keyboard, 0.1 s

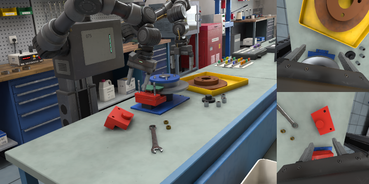R -29 300 1116, -31 95 7, -89 -31 33, 62. L 216 317 1482, 0 100 0, 72 0 -69, 110. Base. Camera 459, -2 29 96, 100 7 0

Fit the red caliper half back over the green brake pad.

R> a6 f16 s11 i1 q2 j2
